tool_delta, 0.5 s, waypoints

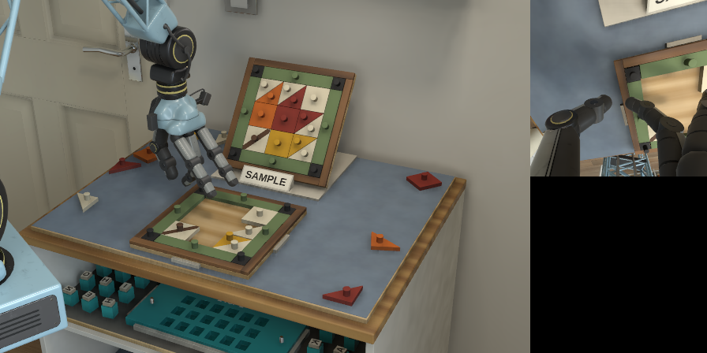R -194 784 1510, 1 100 0, 74 0 -67, 21, tips 0 -23 176, 30 124 157, 0 21 178, -30 124 157. Base. Camera 864, -1 47 88, 100 2 0

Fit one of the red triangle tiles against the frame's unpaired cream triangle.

R520290505501500447499t500500500i500500500m500500500r500500500 B500500500
